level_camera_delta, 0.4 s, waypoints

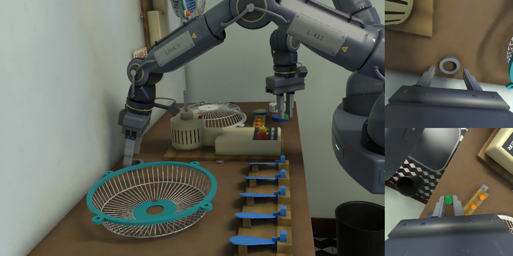R 260 357 1152, 0 100 0, -91 0 -40, 19. L -186 371 937, -27 96 3, -11 0 -99, 70. Base. Camera 407, -2 31 95, 100 8 0

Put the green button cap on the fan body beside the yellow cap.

R435459404500500500495 L499500500 B500500500
